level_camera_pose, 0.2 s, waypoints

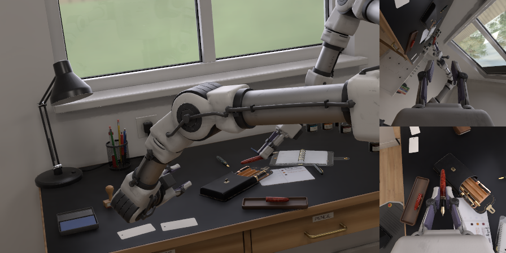R 179 566 1578, -71 70 -11, -12 4 99, 13. L -74 511 1291, 47 12 88, -49 -79 37, 40. Camera 691, -3 28 96, 100 9 0
R545641645429570489488504599013 L482628573547512588451421537040

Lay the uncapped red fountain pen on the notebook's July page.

R555645652429570504506501600000
